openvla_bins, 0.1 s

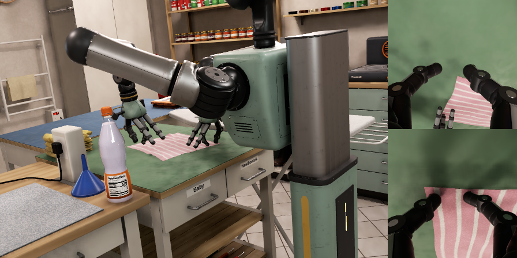R 73 51 1733, 6 96 29, -78 23 -59, 28, tips 0 -24 145, 23 103 129, 0 22 147, -23 102 129. L -193 36 1471, 18 93 32, -73 -9 68, 27, tips 0 23 145, 23 -103 129, 0 -21 146, -23 -103 129. Base. Camera 1347, -10 -97 -24

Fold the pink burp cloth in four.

133 128 124 128 128 128 61 128 128 128 128 128 128 128 128 128 128 128 128 128 128 128 128 128 128 54 128 128 128 128 128 128 128 128 128 128 128 128 128 128 128
